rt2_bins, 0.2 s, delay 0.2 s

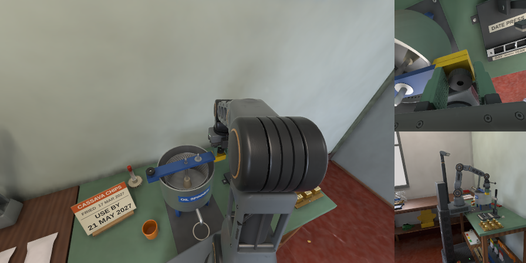R 384 -164 266, 0 0 -100, -25 -97 0, 39. Base. Head -27 40. Camera 16 128 749, 68 -35 -64, -45 -89 0

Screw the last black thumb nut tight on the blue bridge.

0 128 128 128 128 128 214 148 128 128 128 128 128
